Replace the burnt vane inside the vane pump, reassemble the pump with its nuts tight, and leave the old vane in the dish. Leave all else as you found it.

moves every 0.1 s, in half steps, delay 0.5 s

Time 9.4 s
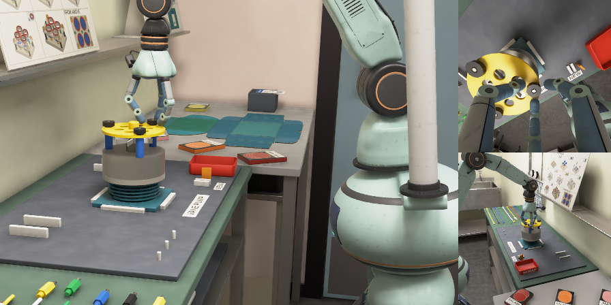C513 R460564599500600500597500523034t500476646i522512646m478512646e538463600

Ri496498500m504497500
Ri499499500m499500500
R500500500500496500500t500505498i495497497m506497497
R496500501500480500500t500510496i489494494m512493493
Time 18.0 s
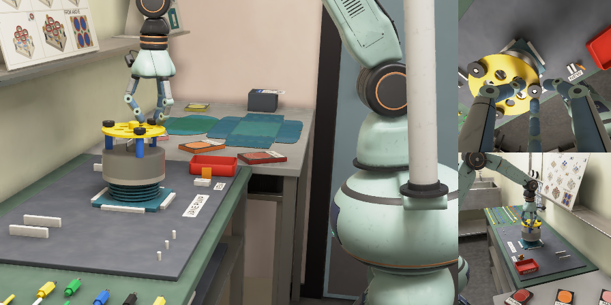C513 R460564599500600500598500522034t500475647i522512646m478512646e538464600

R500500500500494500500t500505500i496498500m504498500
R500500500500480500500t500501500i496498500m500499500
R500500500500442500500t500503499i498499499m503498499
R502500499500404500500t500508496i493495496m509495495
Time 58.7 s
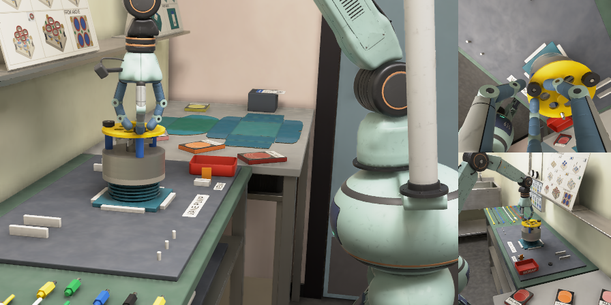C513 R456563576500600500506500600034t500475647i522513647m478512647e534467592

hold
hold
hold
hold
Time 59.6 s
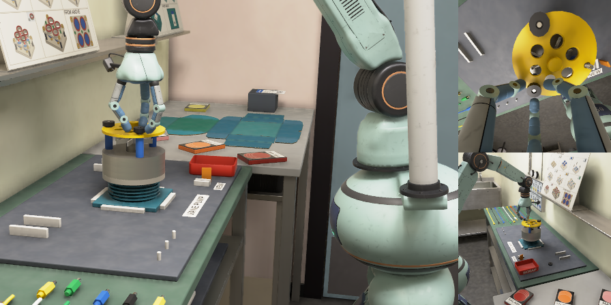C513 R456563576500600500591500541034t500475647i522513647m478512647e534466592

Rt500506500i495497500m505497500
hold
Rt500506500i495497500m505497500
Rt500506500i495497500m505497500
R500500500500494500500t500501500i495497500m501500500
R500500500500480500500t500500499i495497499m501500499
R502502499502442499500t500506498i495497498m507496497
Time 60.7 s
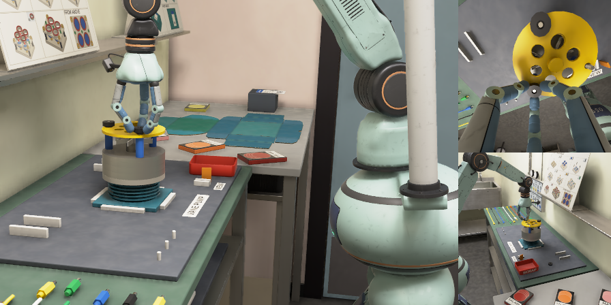C513 R456564576500600500590500543023t500481648i516509647m482510648e534466592

R502500499502380499500i485491492
R503498501502382499500
R503498501500380500500
R501500502500380500500
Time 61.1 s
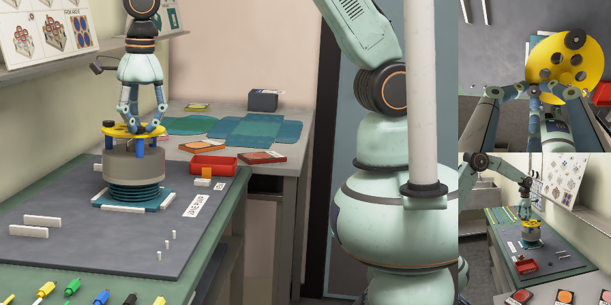C513 R456564575500600500539500592020t500482647i515509647m484510647e534467592

R501500502501382502500
R501498502501380502500
R501498502502380499500m515488491
R501500502502382499500
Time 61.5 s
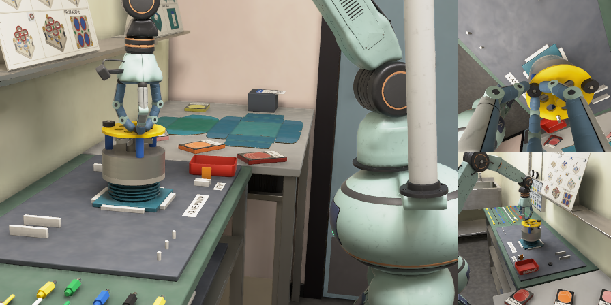C513 R456564575500600500462500592020t500482647i515509647m484510647e534467592

R501500502502380499500
R501498502502380499500
R499500503500380500500
R499500503500382500500
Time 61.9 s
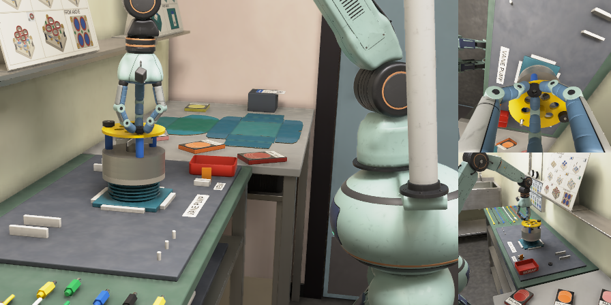C513 R456564575499600500404500527020t500482647i515509647m485510647e534466592

R501498502501382502500
R498500501503382501500
R498500501503380501500
R498498501500382500500
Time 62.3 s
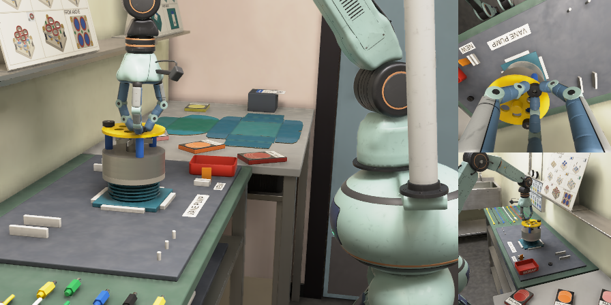C513 R456564575500600500426500433020t500482647i515509647m484510647e534467592

R498498501500382500500
R498500501503380501500
R500500500503380501500i485491491m514488491
R500500500500380500500
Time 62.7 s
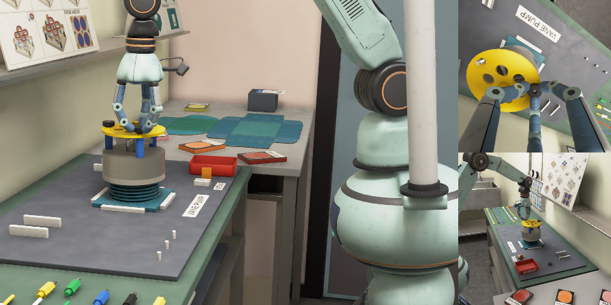C513 R456564575500600500495500400020t500482647i515509647m484510647e534466592

R500500500500388500500
R500500500500432500500
R499500498500476500500
hold
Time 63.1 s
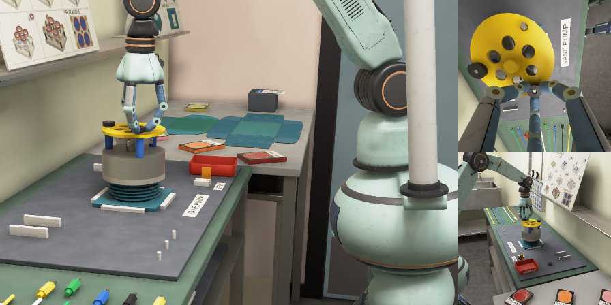C513 R456564576500600500575500433020t500482647i515509647m484510647e534466592

hold
Rt500510495i489493494m512491494
R499500498500504500500t500504498i496498498m504497498
R499500498500510500500t500499500i501501500m499501500
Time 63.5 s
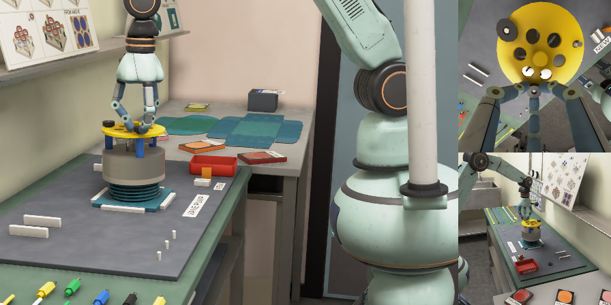C513 R456564576500600500600500502020t500482647i514509646m483509647e534466592

R500500500500522500500t500497500i503502500m497501500
R500500500500558500500t500495500i504502500m495502500
R500500500500596500500t500493500i506503500m494502500
R500500500500612500500t500496500i505502500m496502500
R500500500500616500500i503501500m499501500
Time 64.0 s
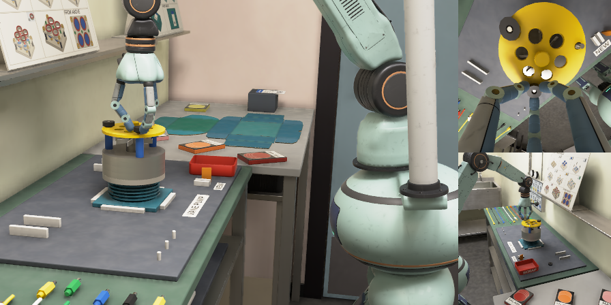C513 R456564576500600500600500503021t500482647i514509646m483509647e534466592

R500500500497616499500
R499500498497616499500
R500500500500616500500
R500500500500616500500
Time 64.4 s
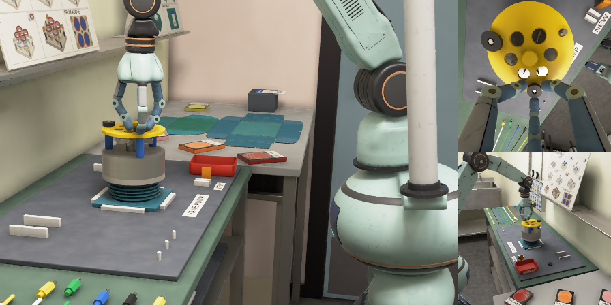C513 R456564576500600500587500451032t500475647i520512647m478512647e534466592

R500500500498614501500
R500500500498616501500
R500500500499616498500
R500500500499616498500
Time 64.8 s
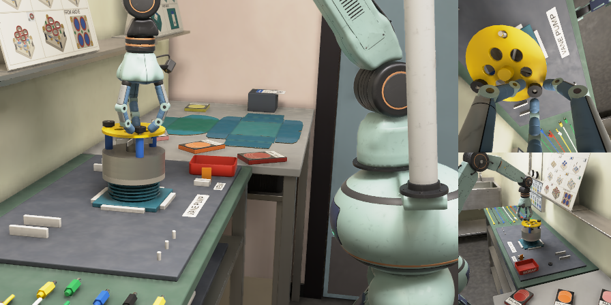C513 R456563575500600500530500405035t500475647i522512647m478513647e534467592

R500500500498614501500
R500500500498616501500
R500500500500616500500
R500500500500616500500
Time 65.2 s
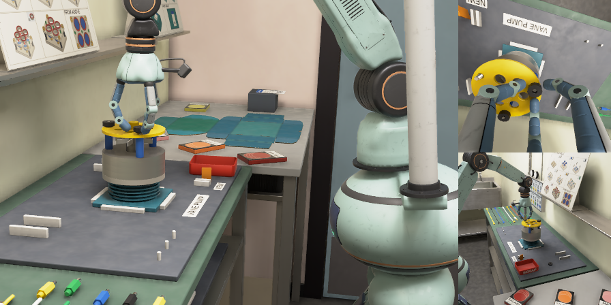C513 R456563575500600500437500423034t500475647i522512647m478512647e534467592

R500500500498616501500
R500500500498616501500
R500500500498614501500
R500500500500616500500
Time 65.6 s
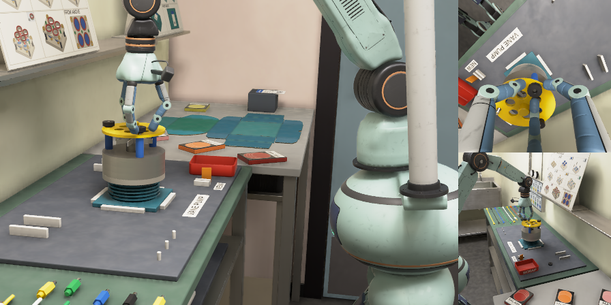C513 R456563575500600500401500488034t500475647i522512647m478512647e534466592

R500500500500614500500
R500500500498616501500
R500500500498616501500
R500500500498618501500
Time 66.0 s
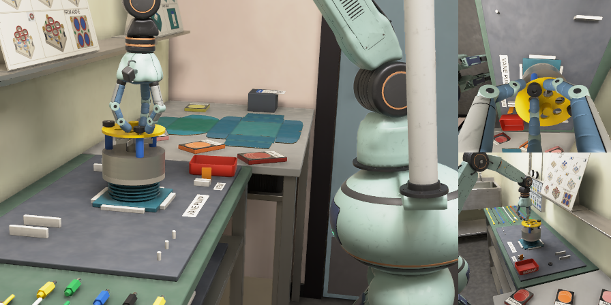C513 R456563575500600500435500576034t500475647i522512647m478512647e534466592

R500500500500616500500
R500500500499606498500
R500500500498568501500
R500500500
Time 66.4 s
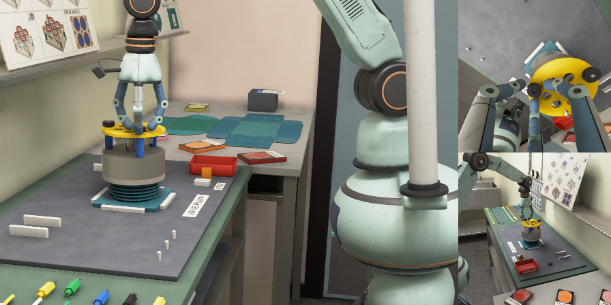C513 R456564575500600500505500600034t500475647i522512647m478512647e534466592

hold
hold
Rt500506500i496498500m505497500
hold
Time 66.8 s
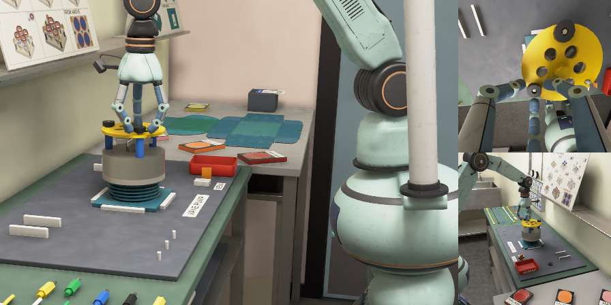C513 R456563575500600500578500562034t500475647i522512647m478512647e534467592

Rt500506499i496498500m505497499
R500500500499498498500t500506499i496498500m506497499
R500500500499494498500t500501500i496498500
R500500500500482500500i496498500m501500500
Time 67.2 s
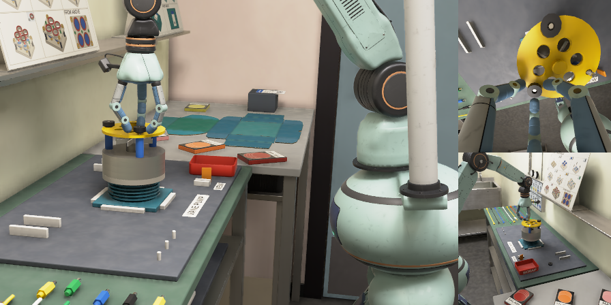C513 R456564575499600500585501553034t500475647i522512647m478512647e534466592

R500500500503444501500t500504498i497498498m504497498
R500500500503406501500t500509496i492494495m510494495
R500500500500386500500t500513494i487492492m515492491
R500500500500382500500t500513494i486491492m516491491
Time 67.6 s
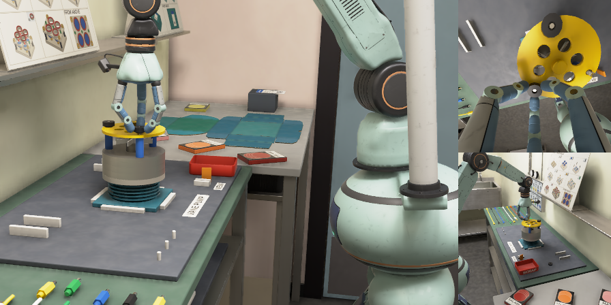C513 R456563575500600499584500554023t500481647i517510647m483510647e534466592

R500498500502384499500
R502498499502384499500i487492493
R500498500500384500500
R500498500500384500500
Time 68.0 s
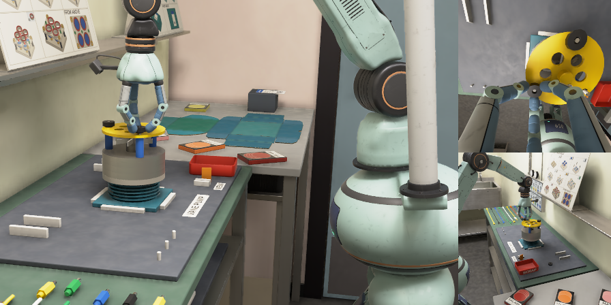C513 R456564575500600500547500588021t500481647i516509646m483509647e534466592

R500498500500384500500
R500498500500384500500
R501498502501384502500
R500498500503382501500
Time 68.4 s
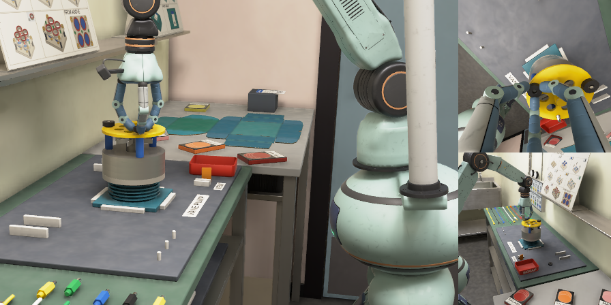C513 R456564575500600500462500592020t500482646i515509646m484509646e534467592

R500498500502384499500
R500498500502384499500
R500498500500384500500
R500498500500382500500
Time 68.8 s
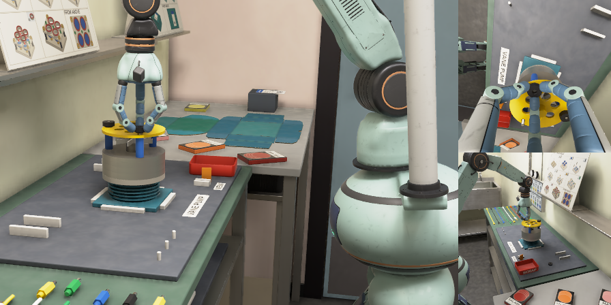C513 R456564575500600500405500530020t500482646i515509646m484509646e534467592

R500500500500384500500
R500500500503384501500
R500500500503384501500
R500500500502384499500
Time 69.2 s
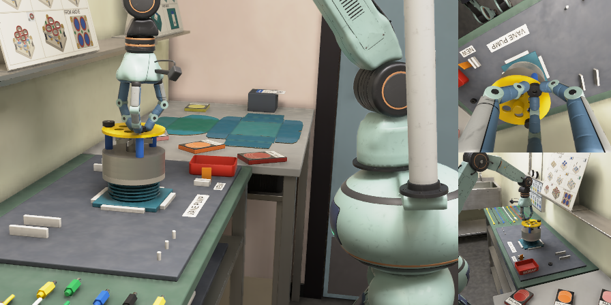C513 R456563575500600500416500446020t500482646i515509646m484509646e534467592

R500500500500384500500
R500500500500382500500i487492493m514489492
R500500500502384499500
R500500500503384501500
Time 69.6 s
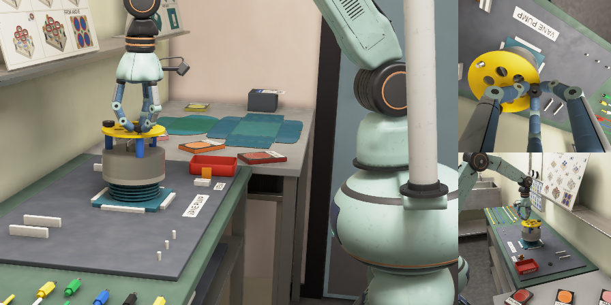C513 R456563575500600500489500401020t500482646i515509646m484509646e534466592

R500498500500382500500
R500498500500390500500
R500498500500434500500
R502496499500476500500
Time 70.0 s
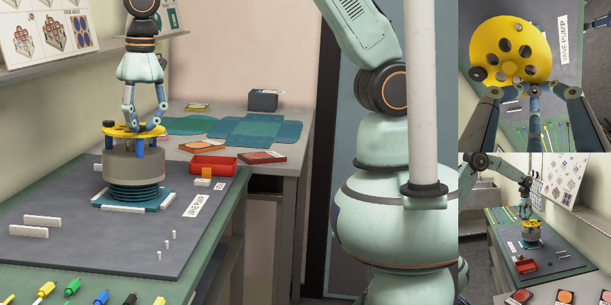C513 R456563575500600500569500427020t500482646i515509646m484509646e534466592

Rt500510496i490493495m512491494
Rt500509496i492495496m510492495
hold
hold
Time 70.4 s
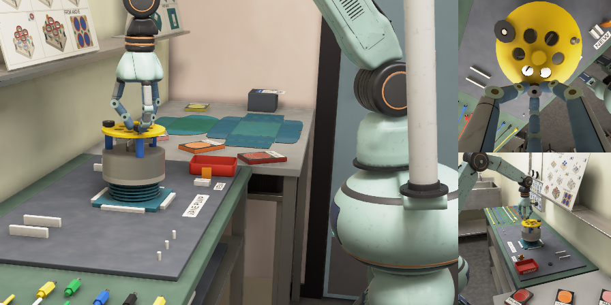C513 R456563575500600500600500502020t500482646i515509646m484509646e534466592

R500486500
R497474499500504500500
R491468486500520500500
R480472471500540500500
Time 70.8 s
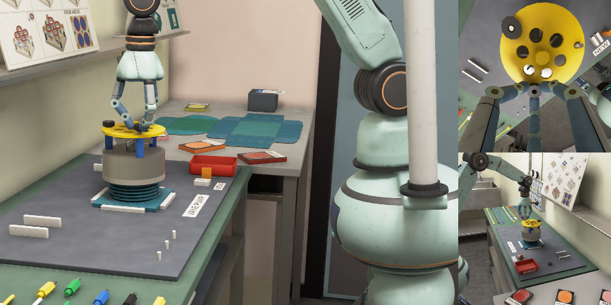C513 R456562575500600500600500504021t500482646i515509646m484509647e534466592

R463484451500564500500
R451496434500582500500i492494496m511491494
R449504428500590500500t500511495i490493495m513490493
R452508431498592501500t500512495i489492494m514490492
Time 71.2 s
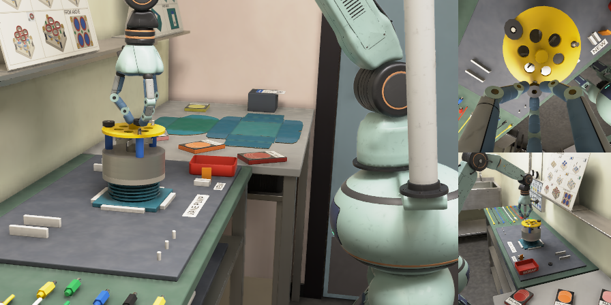C513 R456559575500600500600500501021t500482646i515509646m484509647e535466592

R457518440498594501500t500513494i488492493m515489491
R463530451498594501500
R469546457498592501500
R474558464498592501500
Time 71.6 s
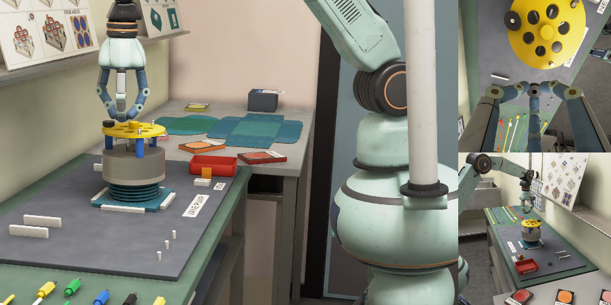C513 R446556561500600501583500444021t500482646i515509646m484509647e527473585

R481572473498592501500
R487582479498594501500
R492590488500592500500
R496598495500594500500
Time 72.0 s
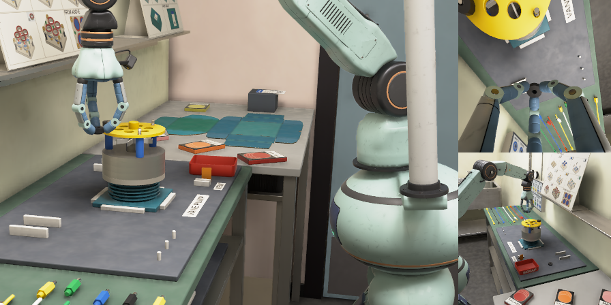C513 R438561551500600500535500406020t500482646i515508646m484509646e520481580

R497596499498592501500
R500590500499590503500
R502572499500574500500
R500554500500552500500
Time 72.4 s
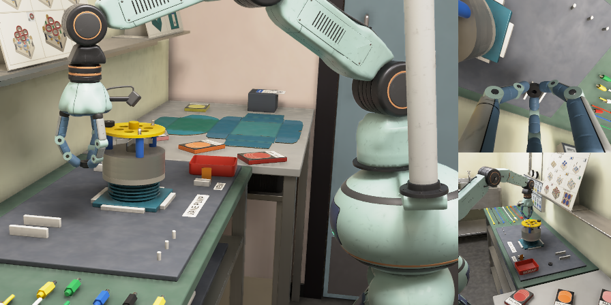C513 R434580545501600500458501409020t500482646i515508646m484509646e512493575

R500536500500528500500
R500522500t499511495i491494496m512491493
R500510500t499509496i494496497m510492494
hold
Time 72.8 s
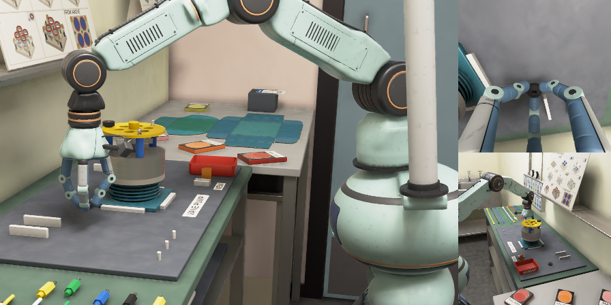C513 R434599545501600500412501452020t500482646i515508646m484509646e508500573

Rt499510496
Ri493495497
Rt500507497i495496498m508494496
Rt500503499i498499499m503498499
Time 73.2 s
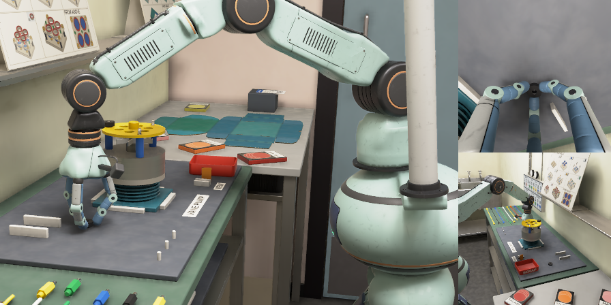C513 R434605545501600500407501463020t500482646i515509646m484509646e506503573

Rt500499500i501501500m499500500
Rt500497500i503502500m497501500
R500498500500502500500t500495500i504502500m496502500
R500486500500514500500t500492500i507504500m493504500
R500468500500530500500t500494500i505503500m495503500
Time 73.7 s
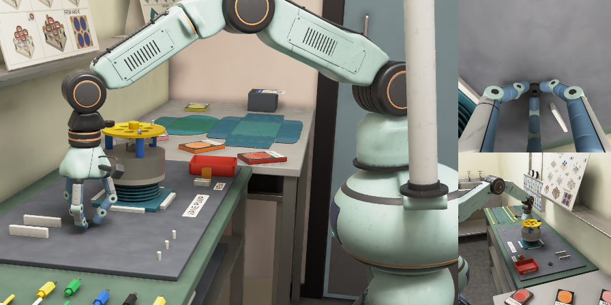C513 R434605545501600500407501463021t500482647i516509646m484509646e506503573

R500442500500548500500
R500420500500562500500
R501404502498566501500
R501398504500566500500
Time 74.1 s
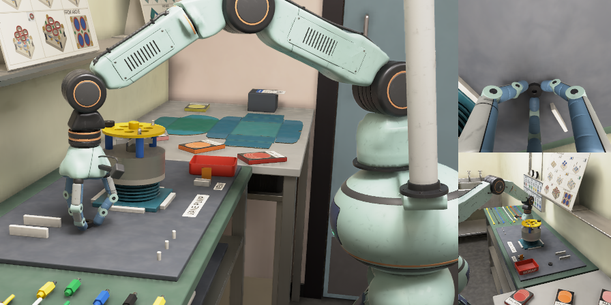C513 R434604545501600500407501463027t500478647i518510646m481510647e506503573

R500400513500568500500
R500408521500568500500
R502420531500568500500
R503430541499568498500
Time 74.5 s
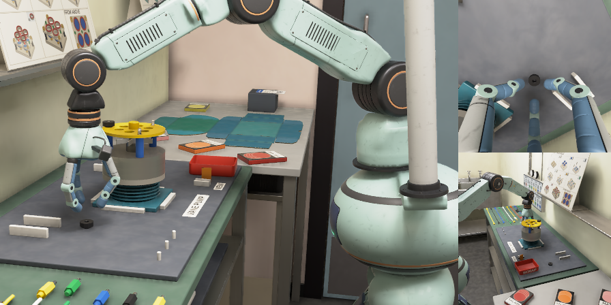C513 R434592545500600500400500497038t500473647i523513646m476513647e509497574

R504446551499566498500
R503458562500568500500
R505472574500568500500
R504482585500566500500
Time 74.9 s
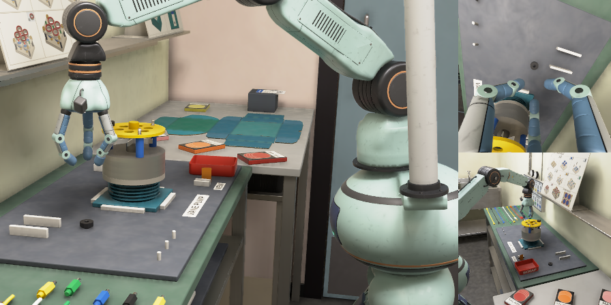C513 R434571547500600500411500545038t500473647i523513646m476513647e514489576

R506490597500566500500
R506496603500566500500
R506504597500554500500
R505512580502538499500
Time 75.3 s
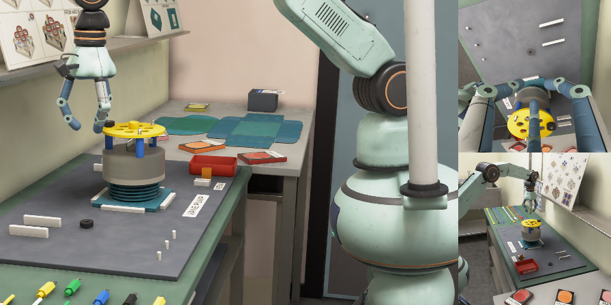C513 R435558560500600500451500587038t500473647i523513646m476513647e518481584

R504524551502520499500
R502534525
R501536508
R500528500
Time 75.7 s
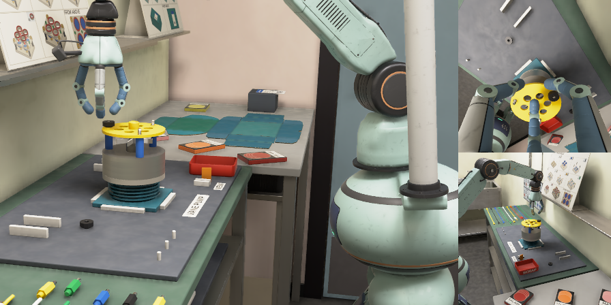C513 R436556579500600500493500600038t500473647i523513646m476513647e521477592

R502514499
hold
hold
hold
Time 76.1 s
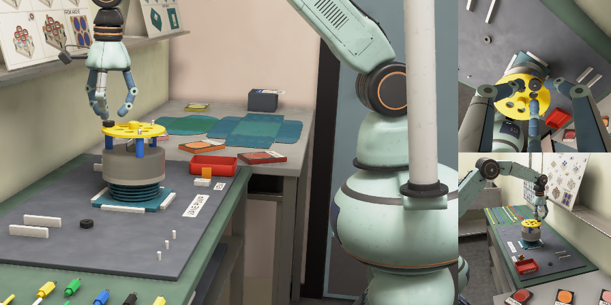C513 R437561591500600500511500599038t500473647i523513646m476513647e521477597

Rt500505500i496498500m505498500
hold
Rt500505500m505498500
Rt500505500i496498500m505497500
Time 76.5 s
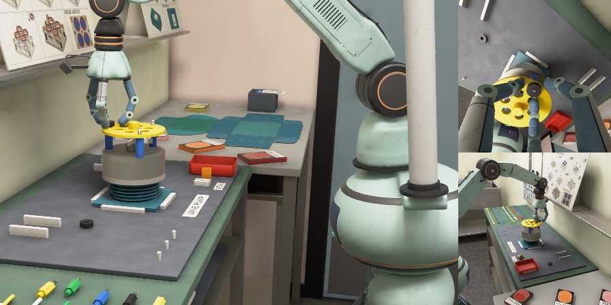C513 R438564591500600500511500599038t500473647i523513646m476513647e521477597

Rt500505500i496498500m505497500
Rt500503500i496498500
R498500501t500500499i496498500m505497499
Rt500503499i499499500m502499499
Rt500509496i493495496m509495495
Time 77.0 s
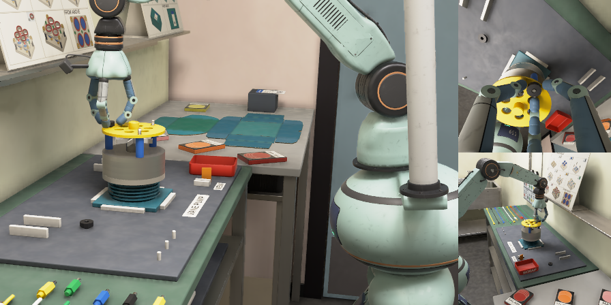C513 R438564591500600500510500599030t500477647i520512646m481511647e521477597

Rt500515494i486492492m515491491
R500500500500496500500t500517492i482490489m519489488
R498500501500480500500i483490490
R497500499500462500500
R497500499500444500500i485488490m519490489
